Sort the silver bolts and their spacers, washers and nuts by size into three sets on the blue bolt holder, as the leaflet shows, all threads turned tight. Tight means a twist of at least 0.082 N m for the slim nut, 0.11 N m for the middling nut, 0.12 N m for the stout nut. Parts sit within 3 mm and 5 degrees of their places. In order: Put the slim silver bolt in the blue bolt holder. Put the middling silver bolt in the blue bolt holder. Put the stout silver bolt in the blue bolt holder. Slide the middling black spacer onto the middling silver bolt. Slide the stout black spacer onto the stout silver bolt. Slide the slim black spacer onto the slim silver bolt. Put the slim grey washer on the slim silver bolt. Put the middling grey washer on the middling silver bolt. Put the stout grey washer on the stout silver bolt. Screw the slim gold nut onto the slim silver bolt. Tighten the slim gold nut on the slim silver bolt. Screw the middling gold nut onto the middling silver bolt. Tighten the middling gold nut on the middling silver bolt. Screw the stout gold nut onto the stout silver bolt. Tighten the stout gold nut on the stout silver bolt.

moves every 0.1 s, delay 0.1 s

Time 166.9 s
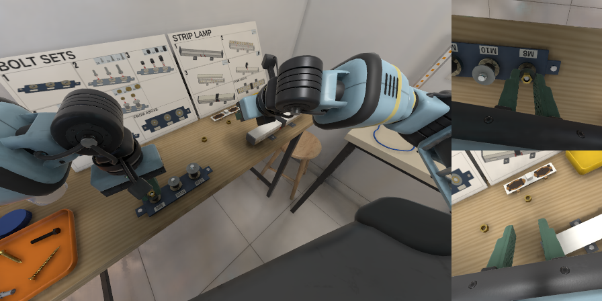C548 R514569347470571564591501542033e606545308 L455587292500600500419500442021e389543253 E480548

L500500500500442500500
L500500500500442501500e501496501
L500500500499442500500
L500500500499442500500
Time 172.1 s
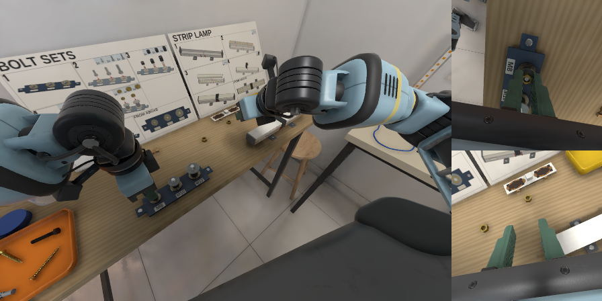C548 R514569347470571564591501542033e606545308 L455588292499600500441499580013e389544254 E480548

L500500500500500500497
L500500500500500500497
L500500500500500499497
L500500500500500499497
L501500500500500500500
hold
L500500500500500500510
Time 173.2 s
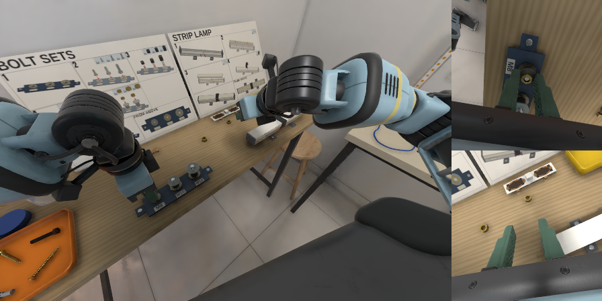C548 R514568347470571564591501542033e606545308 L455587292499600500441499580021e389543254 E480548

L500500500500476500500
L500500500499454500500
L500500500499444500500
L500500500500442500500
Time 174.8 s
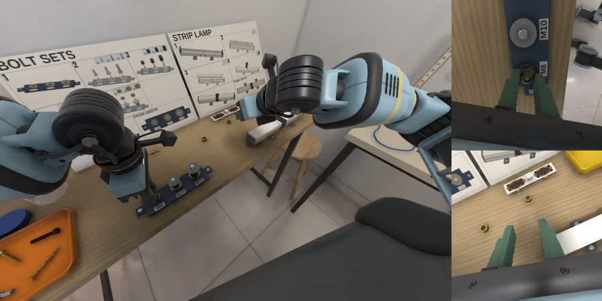C548 R514568347470571564591501542033e606545308 L455587292499600500545500411021e389542254 E480548

L500500500499442500500
L500500500499442501500
L500500500499442501500
L500500500500443500500e499496499
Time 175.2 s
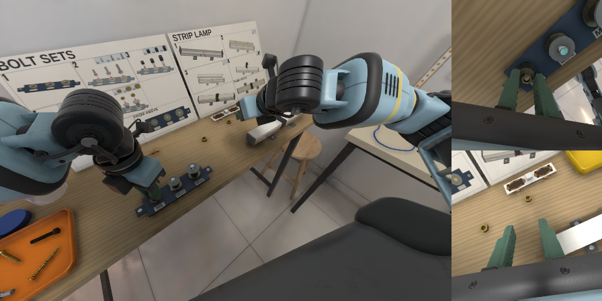C548 R514568347470571564591501542033e606545308 L455587292500600500597500478021e389543254 E480548

L500500500500443500500
L500500500499442501500
L500500500499442501500
L500500500500446500500
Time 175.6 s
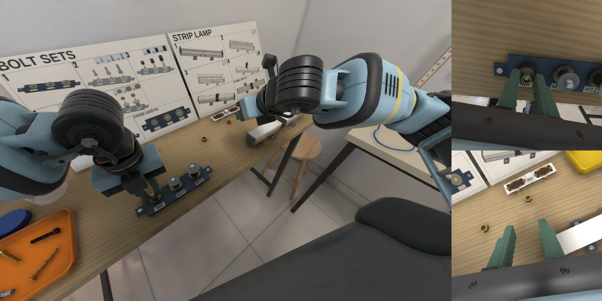C548 R514568347470571564591501542033e606545308 L455587293500600500580500560021e389542254 E480548

L500500500500466500500
hold
hold
hold
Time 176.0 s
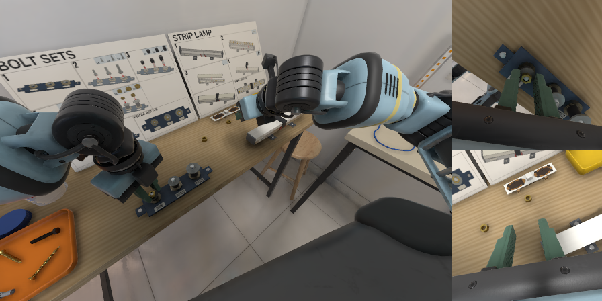C548 R514568347470571564591501542033e606545308 L455587293500600500540500592021e389542254 E480548

L500500500500500500489
hold
hold
hold
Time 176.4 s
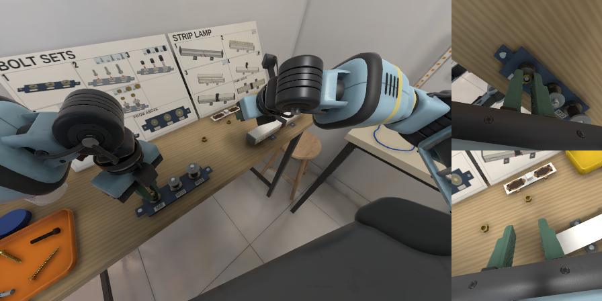C548 R514568347470571564591501542033e606545308 L455587293499600500540500592013e389542254 E480548

L500500500500513500500
L500500500500536500497
L500500500501552500497e499499499
L500500500501557499497
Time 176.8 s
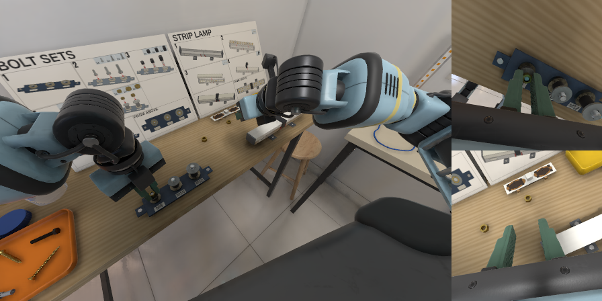C548 R514568347470571564591501542033e606545308 L455587292499600500569501572013e389542254 E480548

L500500500500558499506
L500500500500558500500
L500500500501558500500e500498500
L500500500501558499500
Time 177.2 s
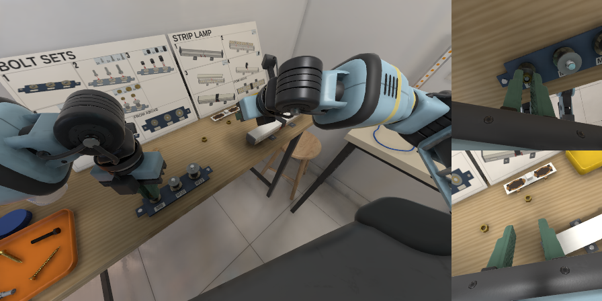C548 R514569347470571564591501542033e606545308 L455588292499600500600501494013e389543254 E480548

L500500500501558499500
L500500500501558500500
L500500500500558500500e501499501
L500500500500558500500
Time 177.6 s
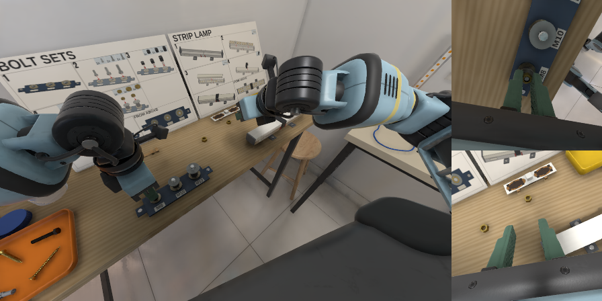C548 R514569347470571564591501542033e606545308 L455588292499600501559501419013e389543253 E480548

L500500500500557499500
L500500500500558499500e500499500
L500500500501558499500
L500500500501558500500
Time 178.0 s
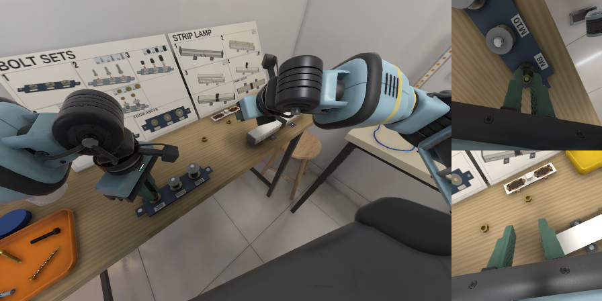C548 R514568347470571564591501542033e606545308 L455588292500600500476500403013e389543253 E480548

L500500500500558500500
L501500500500557500500e501499501
L501500500500558500500
L500500500500558499500
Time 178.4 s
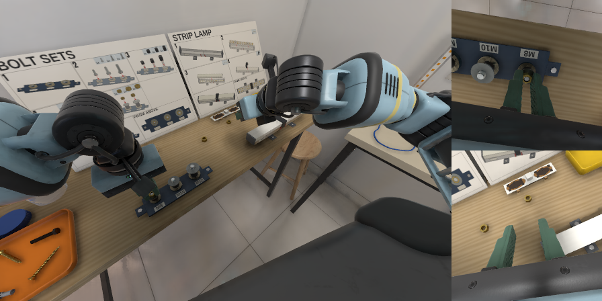C548 R514568347470571564591501542033e606545308 L455587292499600500410499455013e389543253 E480548

L500500500500558499500
L500500500501558499500e499498499
L500500500501558500500
L500500500500558500500
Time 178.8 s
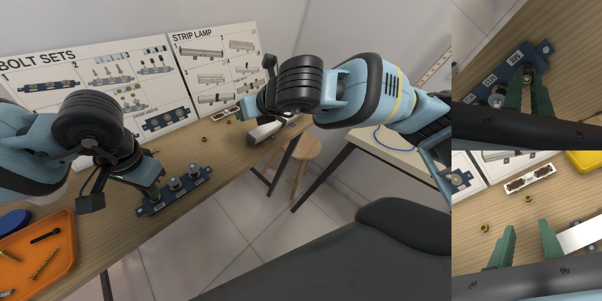C548 R514568347470571564591501542033e606545308 L455587292500600500408500540013e389543253 E480548

L500500500500545500500
L500500500500522500500
hold
hold
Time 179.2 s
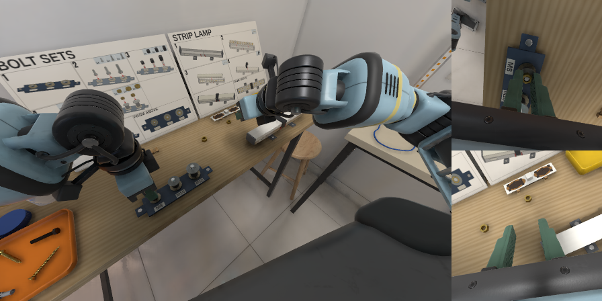C548 R514568347470571564591501542033e606545308 L455587292499600500441500581013e389544253 E480548

L500500500500500500510
L500500500500500500509
hold
hold
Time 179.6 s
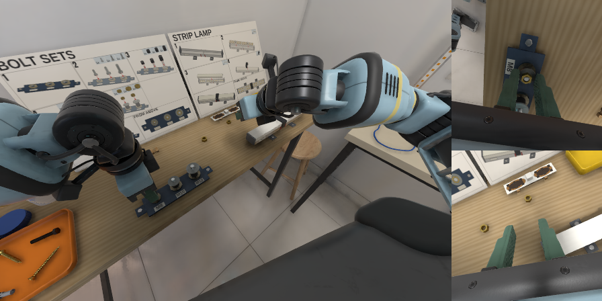C548 R514568347470571564591501542033e606545308 L455588292499600500441500581022e389544254 E480548

L500500500500496500500
L500500500500475500500
L500500500500454500500e499497499
L500500500500444500500
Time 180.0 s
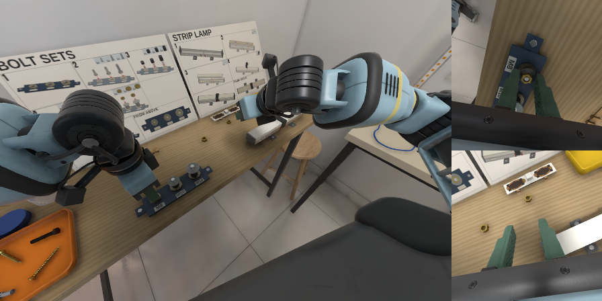C548 R514568347470571564591501542033e606545308 L455588292499600500422499563022e389544254 E480548

L500500500500442500500
L500500500499442500500
L500500500499442500500
L500500500499442500500
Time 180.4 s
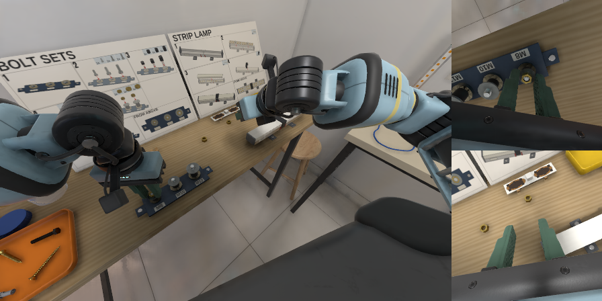C548 R514569347470571564591501542033e606545308 L455588293500600500402500482022e389543253 E480548

L500500500500442500500e500497500
L500500500500442501500
L500500500499442500500
L500500500499442500500
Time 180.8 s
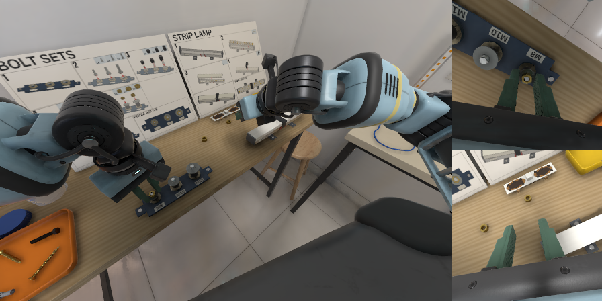C548 R514568347470571564591501542033e606545308 L455587292499600500451500413022e389543253 E480548

L500500500500443500500
L501500500500443500500
L500500500499442500500e500497500
L500500500499442501500
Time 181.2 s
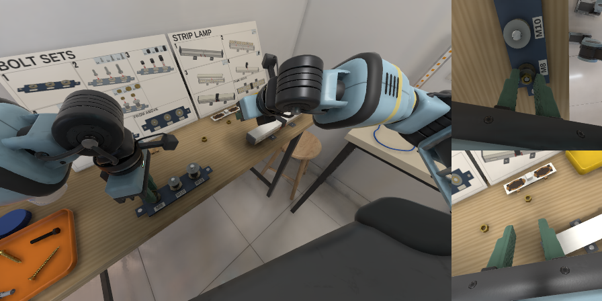C548 R514568347470571564591501542033e606545308 L455588292500600500535500406022e389543253 E480548

L500500500500442501500
L500500499500442500500
L500500500500442500500
L500500500499442500500
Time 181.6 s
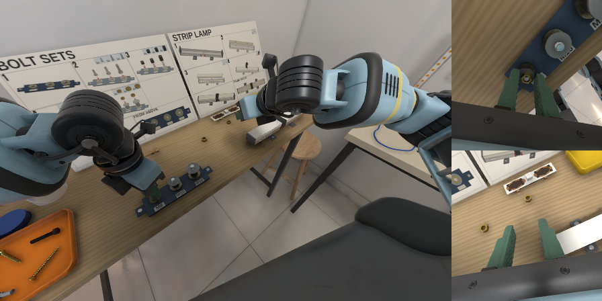C548 R514568347470571564591501542033e606545308 L455587292500600501594500467022e389542253 E480548

L500500500499442500500
L500500500499443501500e501497501
L500500500500443501500
L500500500500442500500
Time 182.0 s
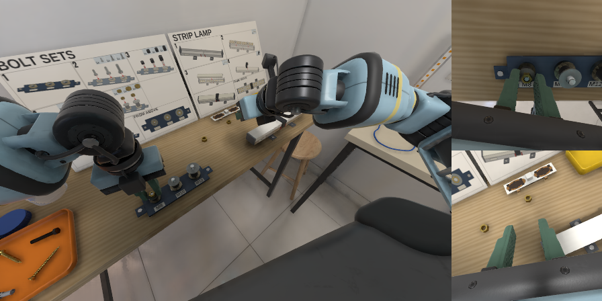C548 R514568347470571564591501542033e606545308 L455587292499600500586501551022e389542253 E480548

L500500500500446500500
L500500500499466500500
L500500500500488500500
L500500500500498500500
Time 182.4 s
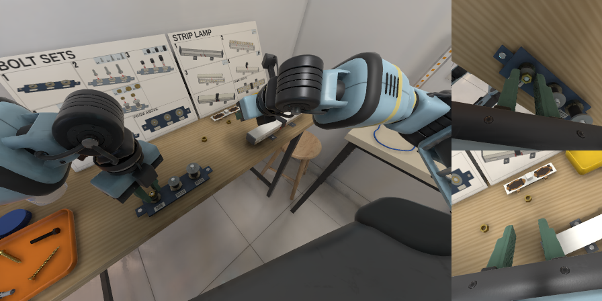C548 R514568347470571564591501542033e606545308 L455587292500600500540500592022e389542253 E480548

hold
L500500500500501500488
hold
hold
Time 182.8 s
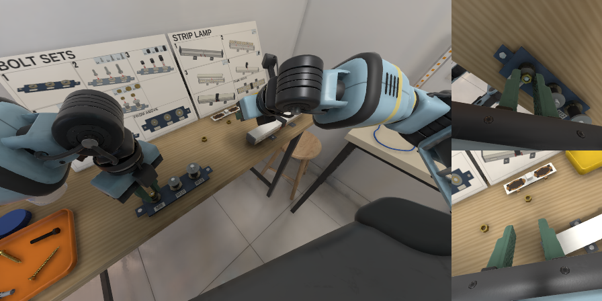C548 R514568347470571564591501542033e606545308 L455587292500600501540500592013e389542253 E480548

hold
L500500500500503500500
L500500500500523500500
L500501500500544500500e500498500
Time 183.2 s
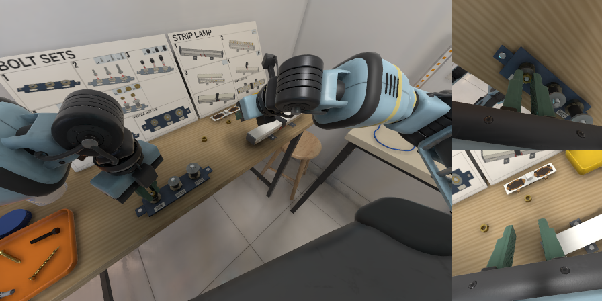C548 R514568347470571564591501542033e606545308 L455587292500600501546500589013e389542253 E480548

L500501500500552500500
L500501500501554500500
L500501500501555500500
L500501500500554500500
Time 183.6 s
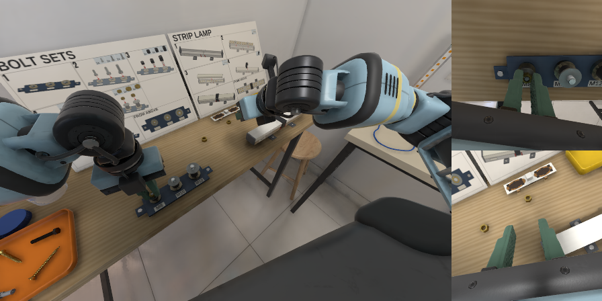C548 R514568347470571564591501542033e606545308 L455588292499600501595500530013e389542254 E480548

L500501500500555500500e500498500
L500501500500555499500
L500501500500555499500
L500501500501554499500
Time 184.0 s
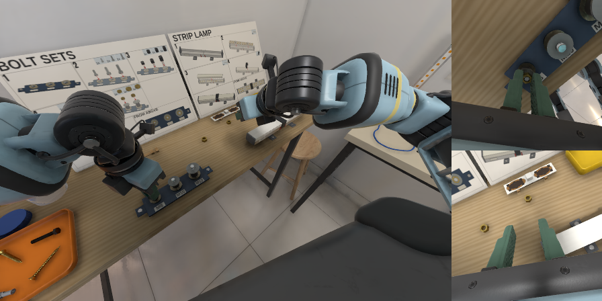C548 R514568347470571564591501542033e606545308 L455588292499600500587501451013e389542254 E480548

L500501500501554500500
L500501500500555500500e501498501
L500501500500555500500
L500501500500555499500
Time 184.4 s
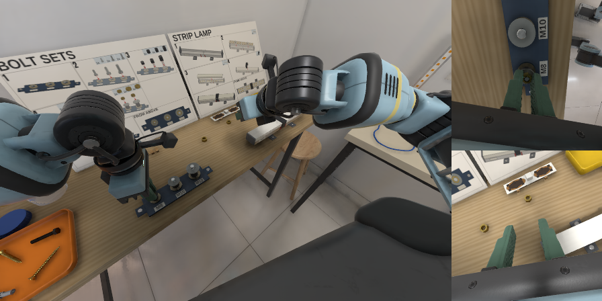C548 R514568347470571564591501542033e606545308 L455588292499600500523500403013e389543254 E480548

L500501500500555499500
L500501500500554499500e500499500
L501501500501554500500
L500501500501555500500
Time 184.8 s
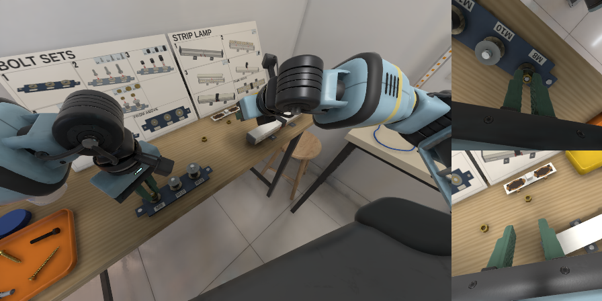C548 R514568347470571564591501542033e606545308 L455588292499600500444500417013e389543253 E480548

L500501500500555500500
L500501500500551500500
L500501500500532500500e500498500
hold
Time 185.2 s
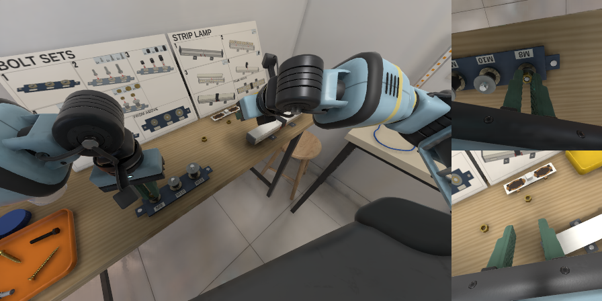C548 R514568347470571564591501542033e606545308 L455588292499600501402499478013e389543253 E480548

hold
hold
L500500500500500500509
hold
hold
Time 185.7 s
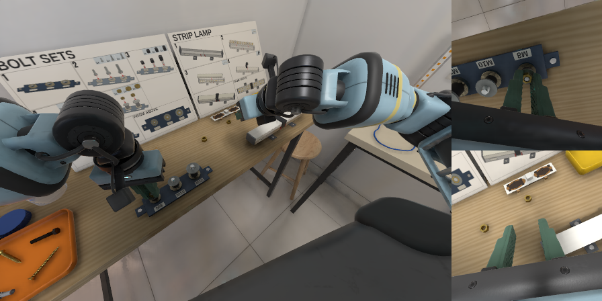C548 R514568347470571564591501542033e606545308 L455588292499600501402499483015e389543253 E480548

hold
L500500500500489500500
L500500500500471500500
L500500500499458500500
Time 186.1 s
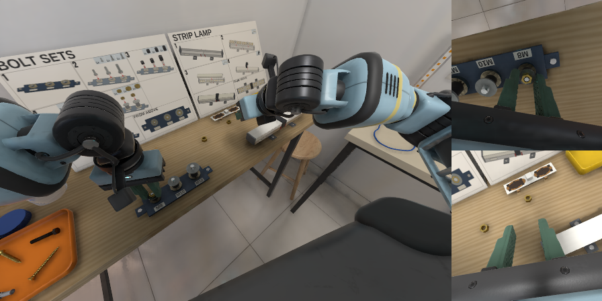C548 R514568347470571564591501542033e606545308 L455588292499600501405499470022e389543253 E480548

L500500500499454500500
L500500500500454500500
L500500500500454500500
L500500500500464500500
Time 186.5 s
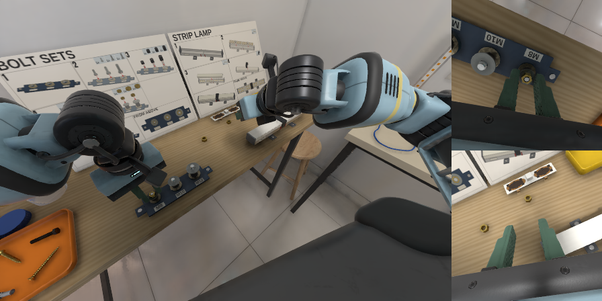C548 R514568347470571564591501542033e606545308 L455588292499600500438500422022e389543253 E480548

L500500500500483500500
hold
hold
L500500500500501500479
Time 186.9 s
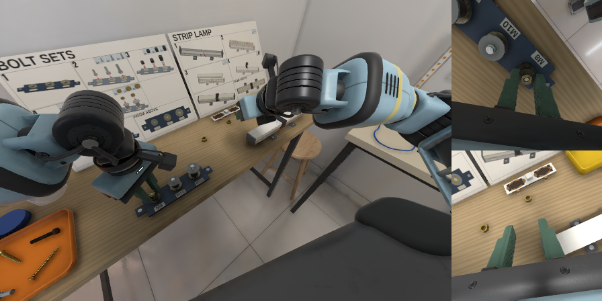C548 R514568347470571564591501542033e606545308 L455588292500600500467500406022e389543253 E480548

hold
L500500500500500500500
hold
L500500500500503500500
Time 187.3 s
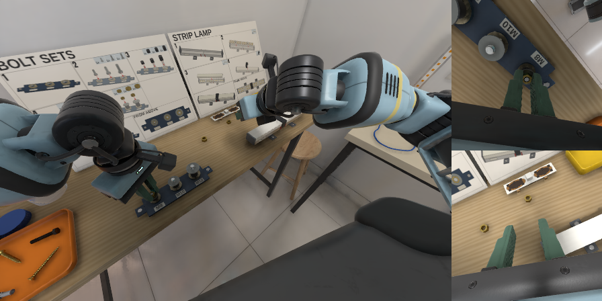C548 R514568347470571564591501542033e606545308 L455588292500600500466500406012e389543253 E480548

L500500500500519500500e500497500
L500500500500536500500
L500500500500544500500
L500500500500545500500
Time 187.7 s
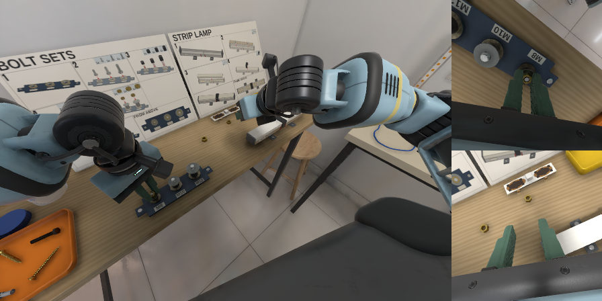C548 R514568347470571564591501542033e606545308 L455588292499600500441500419012e389543253 E480548

L500500500500546499500
L500500500501546499500e499498499
L500500500501546500500
L501500500500543500500
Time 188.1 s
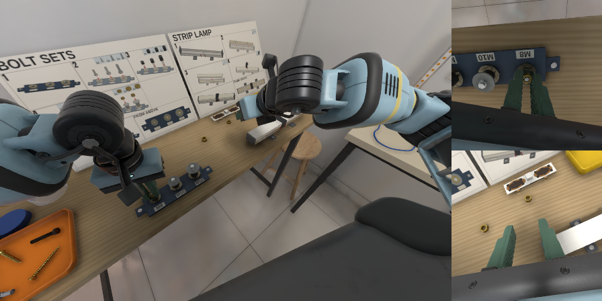C548 R514568347470571564591501542033e606545308 L455588292500600500403500474012e389543253 E480548

L501500500500527500500
L500500500500510500500
hold
hold
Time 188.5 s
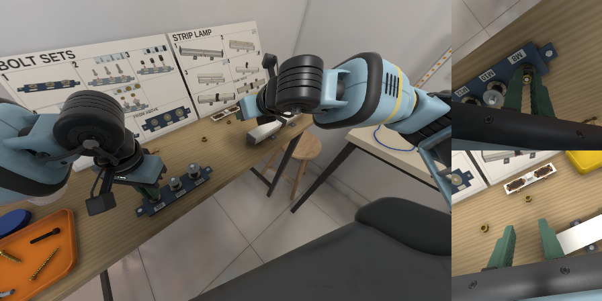C548 R514568347470571564591501542033e606545308 L455588292499600500401499515012e389543254 E480548

L500500500500490500500
L500500500500479500500
L500500500500477500500
L500500500500480500500
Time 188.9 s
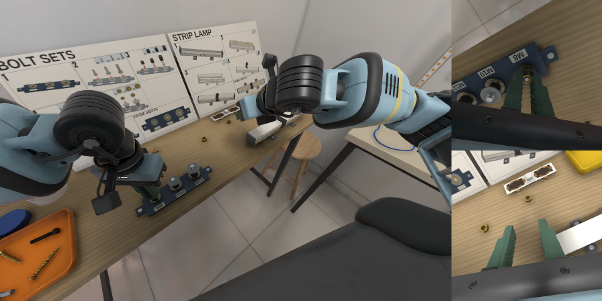C548 R514568347470571564591501542033e606545308 L455588292499600500400499500012e389543254 E480548

L500500500500487500500
hold
hold
L500500500500500500513
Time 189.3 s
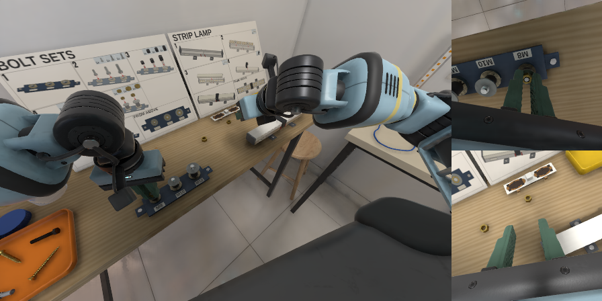C548 R514568347470571564591501542033e606545308 L455588292499600500402499480012e389543254 E480548

hold
hold
hold
R500501501 L500499500
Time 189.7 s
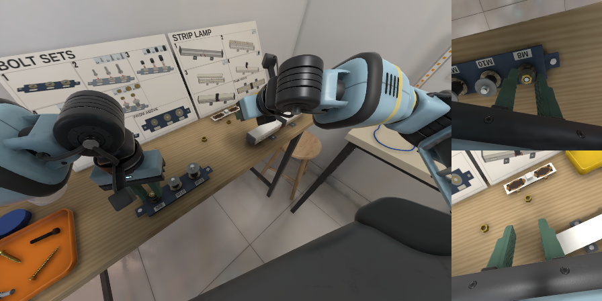C548 R514568347470571564591501542033e606545308 L455588292499600500402499480025e389543253 E480548

R497504508497498497500 L497492501501495500500
R494508516492496493500 L492484501503489501500
R491511525486494488500 L482479502505478502500
R489514530482491484500 L474479502507468502500e485484484
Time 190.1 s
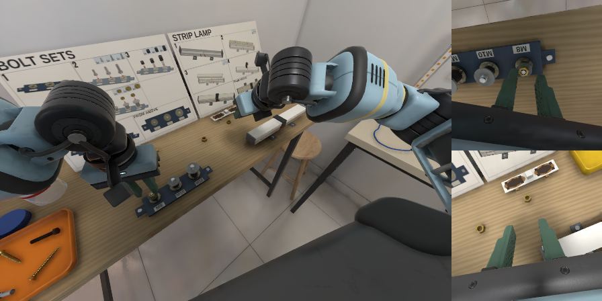C548 R512571352473578556589498546033e603545310 L453583293498600503405499468025e388541253 E480548

R488515529480490484500 L473482503508466502500
R490514526480490485500 L476486502508467501500
R492515523482490487500 L479488502508469500500
R493516520484491490500 L482489502508472499500
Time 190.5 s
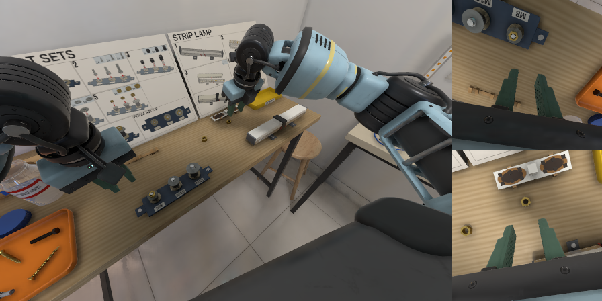C548 R508577364487595527580494560033e586542317 L442575294492599513432505426025e382536246 E480548

R494517519485492491500 L483490502508474499500
R495517516487493492500 L482490502509472499500
R496518512489494494500 L478489502512467497500
R498514508493496496500 L477488502513464495500
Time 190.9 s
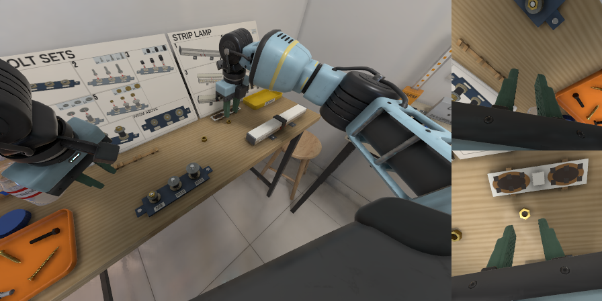C548 R505585371498600504571499570033e567541319 L433571295487596523469518406025e378534241 E480548

L477488502514463494500e489497482
L477488503515463493500e490497482
L477489503516463492500e491500483
L476490502516464491500e491501482
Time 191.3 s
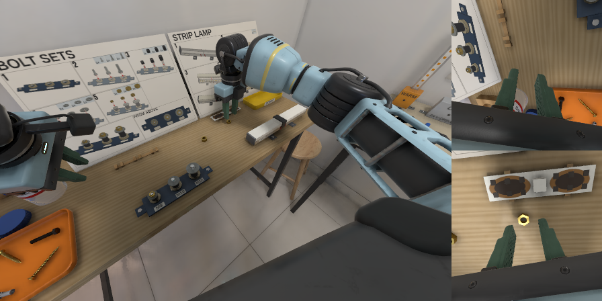C548 R504587372500600500569500572033e560541319 L423565296480591535525540412025e374533233 E480548

L476490502516465490500
L476489503518466488500
L476490503519466487500
L475490503519467486500
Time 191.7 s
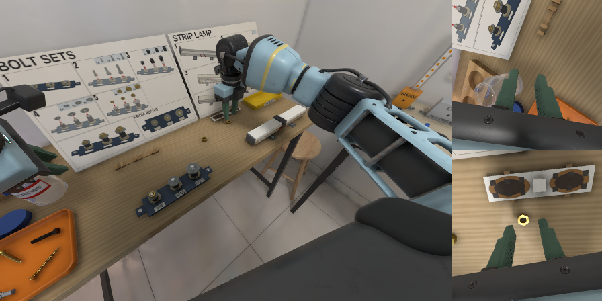C548 R504588372500600500569500572033e560541319 L412561297474585547571550450025e370535225 E480548

L474489503519468485500
L473489502519469484500
L472490502520470484500
L470490503521471483500
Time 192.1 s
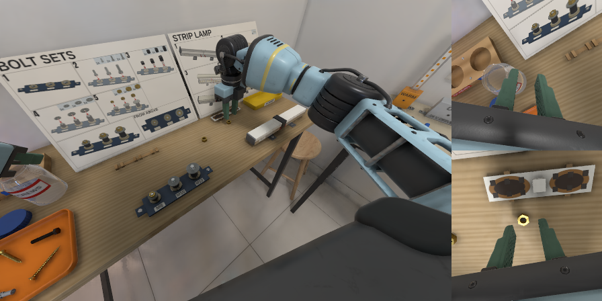C548 R504588372500600500569500572033e560541319 L401556298468576556593536503025e366538216 E480548

L468490504521473482500e495503475
L470492503518477484500
L475496502514483488500
L484500501508490493500
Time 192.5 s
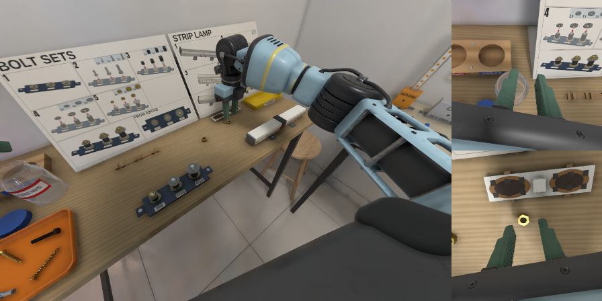C548 R504588372500600500569500572033e560541319 L388553300463567564589506545025e364540206 E480548

L493500501
hold
hold
hold
R498503499500503500500
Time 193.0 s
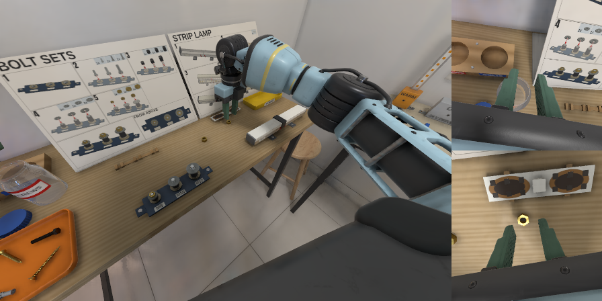C548 R504588372500600500569500572033e560541319 L385553300462566565587500550025e364541203 E480548

R497506498500507500500
R497509498500507500500
R498510498500505500500
R499511499
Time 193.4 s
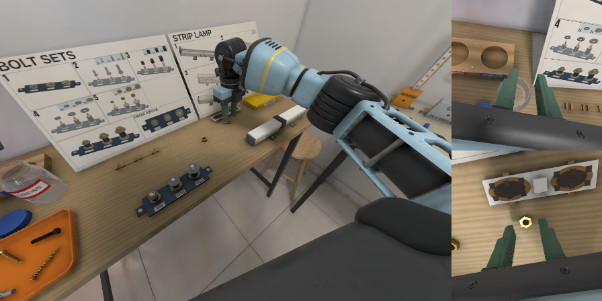C548 R503590372500600500575500567033e560542319 L385553300462566565587500550025e364541204 E480548

R500511500500501500500
R500509500
R500507500
hold
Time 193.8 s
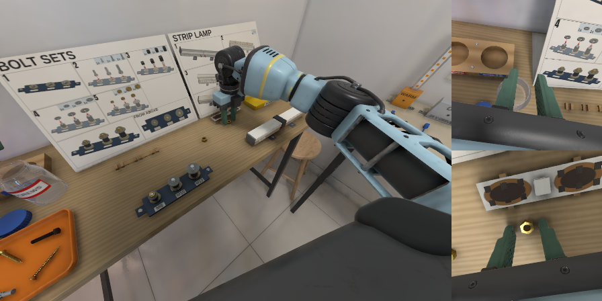C548 R503594372500600500576500565033e560545319 L385553300462566565587500550025e364541204 E480548

hold
hold
R500500500500500500481
hold
